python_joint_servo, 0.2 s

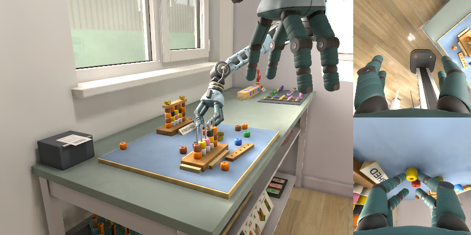R joints 97 110 -125 117 -78 40 39, 364 -389 46, 40 39 -83, -70 71 0, 19, tips 19 -18 131, 19 17 131, -19 15 130, -19 -15 130. L joints 114 48 -97 105 -72 96 -33, 446 184 289, 0 0 -100, 0 -100 0, 112, tips 19 66 131, 19 -66 131, -19 -66 131, -19 66 131. Torso joints 639. Base. Camera 684 526 337, -21 -94 -26, -97 23 -4
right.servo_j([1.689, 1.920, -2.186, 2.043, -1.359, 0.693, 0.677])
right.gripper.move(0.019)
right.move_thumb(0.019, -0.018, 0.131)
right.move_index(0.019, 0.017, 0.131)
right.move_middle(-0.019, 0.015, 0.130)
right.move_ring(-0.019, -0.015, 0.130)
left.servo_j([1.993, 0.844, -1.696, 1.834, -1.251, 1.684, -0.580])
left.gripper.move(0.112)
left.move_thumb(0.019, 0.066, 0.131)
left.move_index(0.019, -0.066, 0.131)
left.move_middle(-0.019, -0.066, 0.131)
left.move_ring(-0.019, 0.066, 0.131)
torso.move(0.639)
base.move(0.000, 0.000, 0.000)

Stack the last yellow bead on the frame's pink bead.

right.servo_j([1.688, 1.928, -2.169, 2.055, -1.365, 0.708, 0.689])
right.gripper.move(0.003)
right.move_thumb(0.019, -0.012, 0.129)
right.move_index(0.019, 0.008, 0.128)
right.move_middle(-0.019, 0.009, 0.128)
right.move_ring(-0.019, -0.008, 0.128)
